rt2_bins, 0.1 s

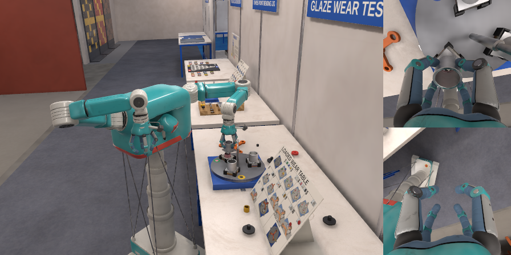R 347 -334 333, -1 0 -100, -48 -88 0, 44, tips 0 -29 123, 29 0 123, 0 29 123, -29 0 123. L 359 232 139, 0 2 -100, 96 -27 0, 43, tips 0 29 122, 28 0 122, 0 -27 122, -28 0 122. Base. Camera 1278 -1030 897, -63 67 -38, 74 67 -4

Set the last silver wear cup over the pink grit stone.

0 128 128 128 128 128 128 165 128 128 128 128 128 128 128 128 128 128 128 128 128 127 127 128 128 128 198 128 128 128 128 128 128 128 128 128 128 128 128 128 128 128
